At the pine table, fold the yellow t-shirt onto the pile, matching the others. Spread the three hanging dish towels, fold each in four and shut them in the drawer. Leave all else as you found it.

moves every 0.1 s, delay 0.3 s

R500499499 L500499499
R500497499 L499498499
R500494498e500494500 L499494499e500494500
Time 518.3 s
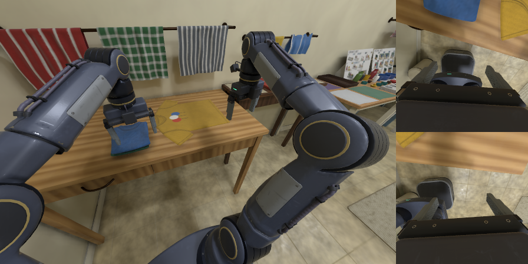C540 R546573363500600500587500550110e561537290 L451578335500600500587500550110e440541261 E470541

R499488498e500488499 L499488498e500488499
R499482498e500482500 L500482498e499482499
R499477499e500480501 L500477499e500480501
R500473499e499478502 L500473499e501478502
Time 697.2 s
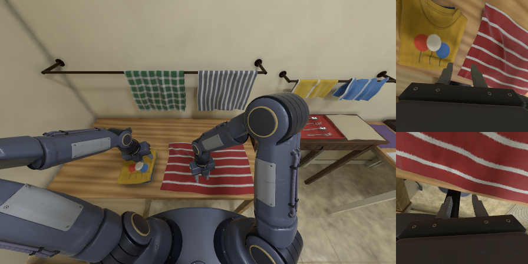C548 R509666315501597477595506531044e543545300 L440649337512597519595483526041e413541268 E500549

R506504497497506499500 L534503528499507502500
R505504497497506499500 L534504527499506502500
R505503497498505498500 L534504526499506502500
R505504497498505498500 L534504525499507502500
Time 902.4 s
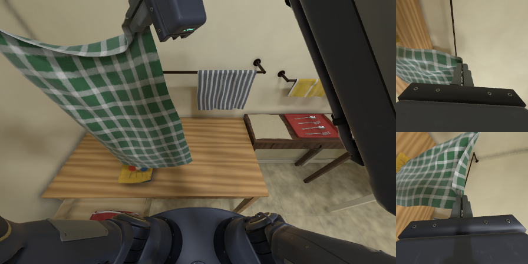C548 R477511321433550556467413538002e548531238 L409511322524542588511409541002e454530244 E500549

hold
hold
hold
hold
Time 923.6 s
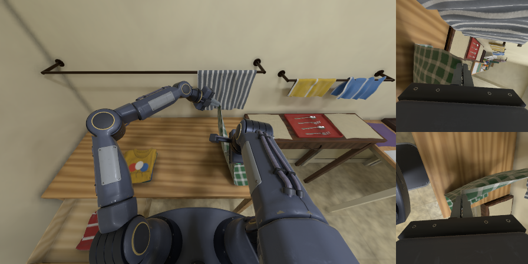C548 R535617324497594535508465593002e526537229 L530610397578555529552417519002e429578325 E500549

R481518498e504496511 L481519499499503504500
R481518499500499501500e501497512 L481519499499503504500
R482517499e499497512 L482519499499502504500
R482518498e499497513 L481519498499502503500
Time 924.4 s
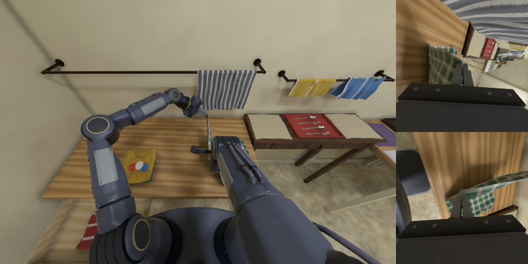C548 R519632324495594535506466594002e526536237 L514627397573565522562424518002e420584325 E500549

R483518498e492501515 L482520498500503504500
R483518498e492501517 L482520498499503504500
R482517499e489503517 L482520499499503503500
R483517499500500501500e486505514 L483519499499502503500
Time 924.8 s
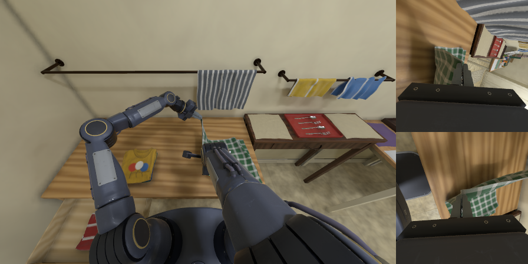C548 R512640323495594535506465594002e524536242 L507635397571568518566427516002e417588324 E500549

R483518498e487505515 L482520499500502504500
R483518498e489505516 L483519498500503504500
R483518499500499501500e487506516 L482520498499503504500
R483517499 L482520499499503504500
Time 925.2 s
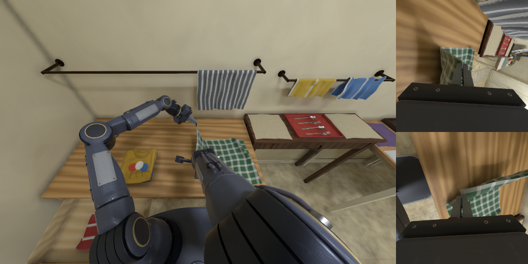C548 R505648323494593535506465593002e519537248 L499644397568571515570430514002e414592324 E500549

R483518498 L482519499500503504500
R483518498500500501500 L483519498500503503500
R483518498 L482519499499502503500e495514500
R483517499 L482519499499502503500
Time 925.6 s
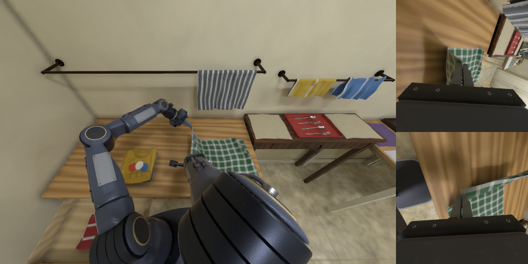C548 R498654323493593535506465593002e513540253 L492651396566575512574433512002e412595324 E500549

R483517499 L483519499500503504500
R482517499501500501500 L482519498500503504500
R482517498 L482519499499503504500
R483516499 L482518499499502504500
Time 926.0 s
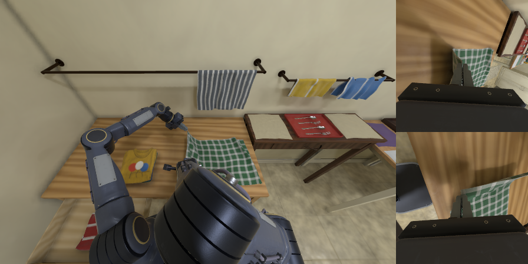C548 R490663323493593535507465593002e506545257 L484660396562578508577437509002e410600324 E500549

R483516499 L482518499500502503500
R482516499500499501500 L481518499500502503500
R481516499 L481518498500503502500
R481516499501499502500 L481518499500503502500
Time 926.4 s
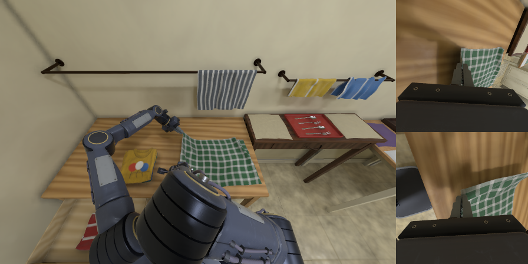C548 R482670323492593536507464593002e498551259 L476668396559581505581441507002e410603324 E500549

R481516498501499502500 L481518499500502502500
R480516498 L480518499500502502500
R480515499501499501500 L480517499500502502500
R480515499501498502500 L480517499500502502500
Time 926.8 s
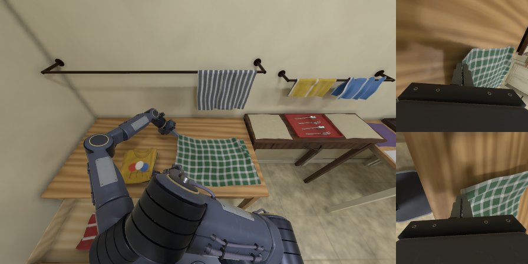C548 R474677323491593537507464593002e492557260 L468676396556582503582443504002e408607323 E500549

R482513499 L483515499500502502500
R485511500 L485513499500502502500
R488509499500499501500 L488510499
R492506499 L492506499
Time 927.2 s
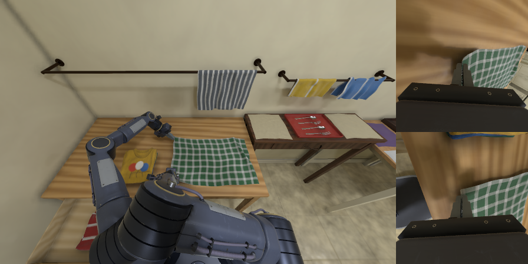C548 R466684323489592537506463593002e487564261 L459684396555584501584445502002e407612323 E500549

R497503499 L496502499500500501500
R499500499 L499500499
hold
hold
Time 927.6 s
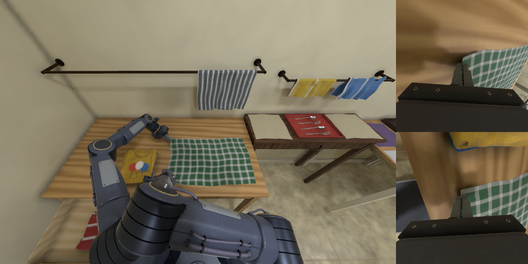C548 R461688323487592537505463593002e484568261 L454689396553585500585447500002e407614323 E500549

L501499499
R501499499500500500510 L501499499500500500510
R501499498500500500508 L501499499500500500508
R501499498501500500518 L500498499501500500518
R501498498
R501496496499501500509 L498496499500500501509e499502499
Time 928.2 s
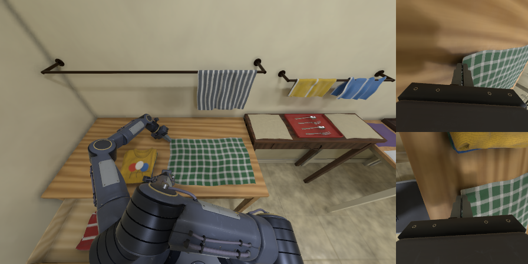C548 R460688323487592537506463593002e484569261 L453689396553585500585447501002e407614323 E500549

R501493493497503501500 L496493499500500502500
R501489490495505502513 L492489499500500503514
R501485487493507502500e505490490 L490485499500500504500
R501484489492508501500 L492484499500500505500
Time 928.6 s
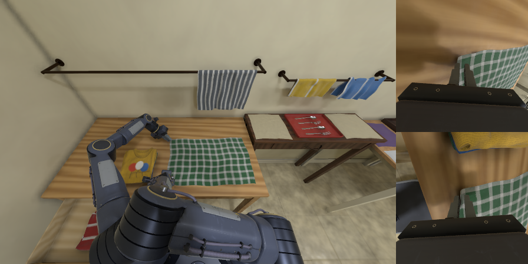C548 R460687322487592537506464593018e484568260 L453688396552585500585448500012e406614323 E500549

R501484493491510501500 L496485499500500505500
R504487498491511501504 L501487499500500505504
R507488501492512501500 L506487500500500505500
R510489501493512500500 L510488500500500505500
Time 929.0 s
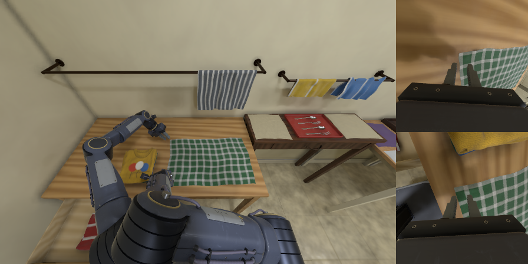C548 R460682318489595529517473595024e486565256 L449683396547588500588453500023e406610322 E500549

R512489502492513500500 L512488500500500505500
R514491502492512500504 L513490500500500505505
R515492504492512501500 L515491501500501505500
R516493503493512501500 L517492501500500505500
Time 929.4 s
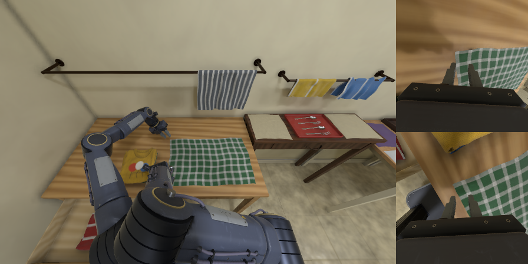C548 R463677318492598519533484593028e488562257 L451678396541591500591459500027e407604323 E500549

R518494503493513500500e503498511 L518494500500500505500
R518496502492513499504e502500510 L518496500500500505504
R518498502492512499500e501501512 L518498500500500505500
R518499502493512499500 L521498501500500505500
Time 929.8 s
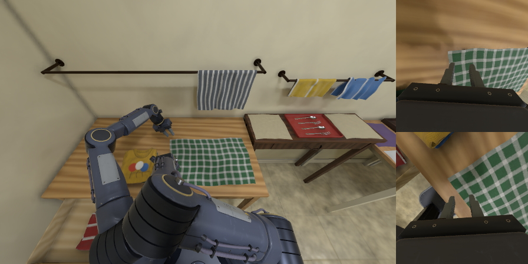C548 R469674319494599510549495587032e490560261 L457675397535594500594465500032e412600325 E500549

R520500501494513498500 L524498501501500505500
R523500501494513498504 L527499501501500505503e520500509
R524500501494512497500 L528499501500500505500
R525500502493512497500 L531499502500500504500
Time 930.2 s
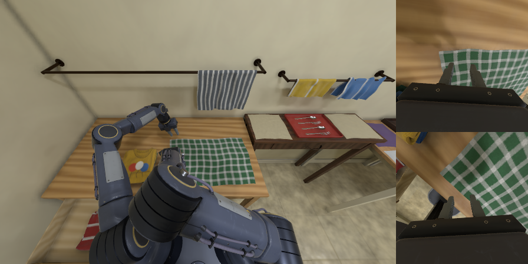C548 R476674320496600500564503577036e491560266 L465674397528596500596472500036e418597327 E500549

R526500502493513497500 L533499502500500504500
R527500501494513498503 L533499501500500505503
R527500501494513498500e504502515 L533499500500500505500
R528500501494513498500e503503516 L533499501500500505500
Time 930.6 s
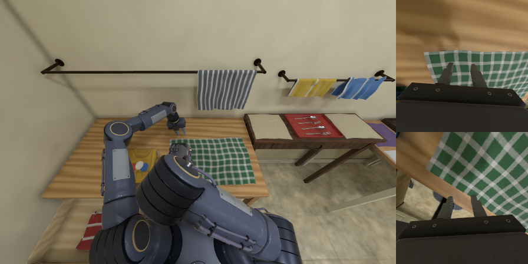C548 R485674322499600491577506563040e492560271 L477674399522598500598478500039e427597331 E500549

R527501500494512497500 L533500501500500505500
R527501500494513497500 L533499500501500505503
R526501499494513497500 L531500499501500505500
R527502499494513497503 L531501499500500504500
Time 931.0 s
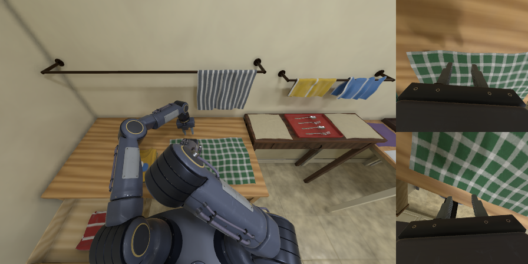C548 R496674322500598482588509547043e494560277 L490674399515599500599485500042e440597334 E500549

R527504499495512497500 L532504498500500504500
R528507499495512496500e502510518 L532506499500500504500
R527509499495512496500e501512519 L531509499501500504500
R526511499495512496500e502513521 L529511499501500504500
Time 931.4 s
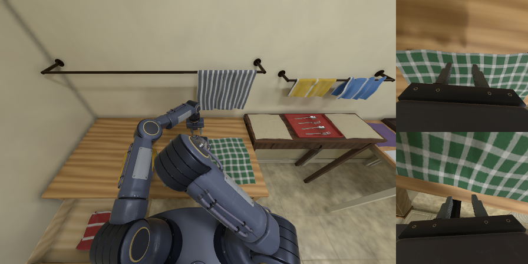C548 R507675322500596474595508529043e496561284 L503675400509600500600491500045e454599336 E500549

R523512499496512496500e503513521 L525513499500500504500
R518514499496511496500e502515520 L520515498500500504500
R513515499497508497500e501516517 L513517498
R508515499498505498500e500514514 L507515499
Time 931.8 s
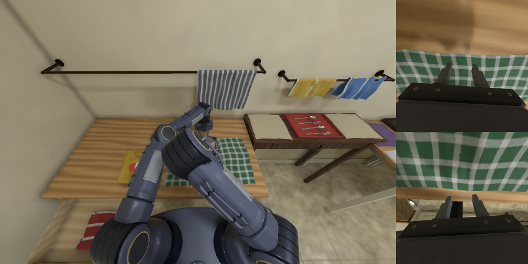C548 R518679322500594467599504512046e497565292 L515679400503600500600497500045e469605335 E500549

R504513499499504499500e499512511 L504513499
R502508499 L503508498
R501504499
hold
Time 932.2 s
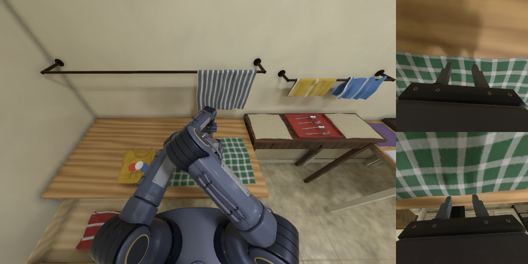C548 R522684322500593463600501502046e497570298 L520685399500600500600500500045e481614332 E500549

hold
hold
hold
L499499498
R499499499 L498499497
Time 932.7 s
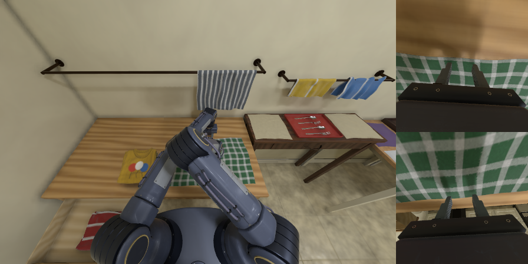C548 R523687322499593463600501500046e497573300 L520687399500600500600500500045e483616332 E500549

hold
hold
hold
R500501499 L500500498
R500503499 L500502498501500500500
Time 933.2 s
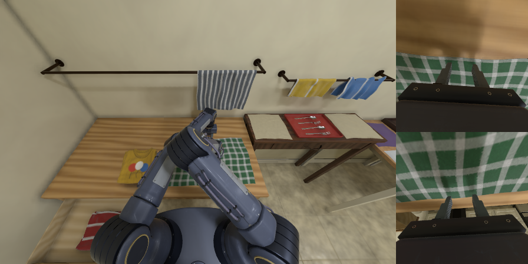C548 R523687322499593463600501500046e497573300 L520688399500600500600500500045e481615332 E500549

R500505499 L500504499503500500500
R500505499 L501505499503500500500
R500506498 L501506498503500500500
R500507498 L501507498504500500500
R500507498 L500506498504500500500
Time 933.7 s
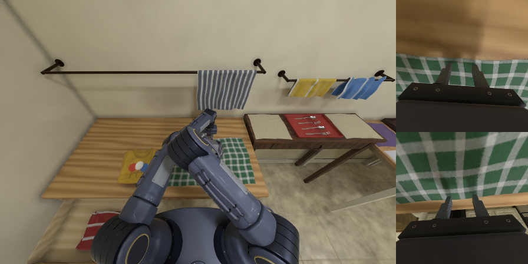C548 R523688322499593463600501500046e497573301 L520689399500600502600500500045e479614333 E500549

R500506498 L500505498503500500500
R500504498 L500504498
R500503499 L500502499501500500500
R500503499500500500497 L500501499501500500500
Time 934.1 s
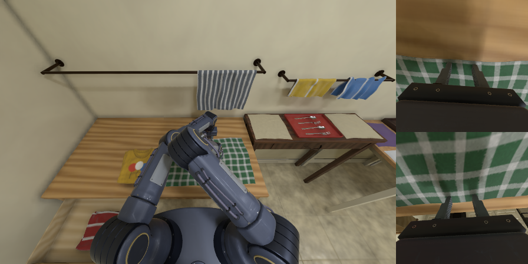C548 R523692322499593463600501500046e497575302 L521692399500600507600500500045e476612334 E500549

R500503499500500500509
hold
hold
R500503499500500500490 L500501499500500500490
